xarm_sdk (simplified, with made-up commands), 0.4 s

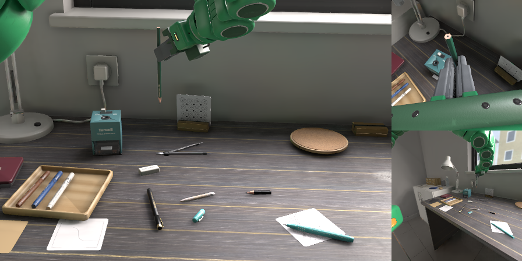R 709 496 242, -12 84 -54, 99 15 1, 7. Camera 182 -304 489, 56 72 -41, 80 -61 1
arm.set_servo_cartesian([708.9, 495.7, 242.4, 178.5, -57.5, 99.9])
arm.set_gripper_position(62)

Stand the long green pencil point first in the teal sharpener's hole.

arm.set_servo_cartesian([672.0, 525.8, 241.4, 178.4, -57.5, 99.7])
arm.set_gripper_position(0)
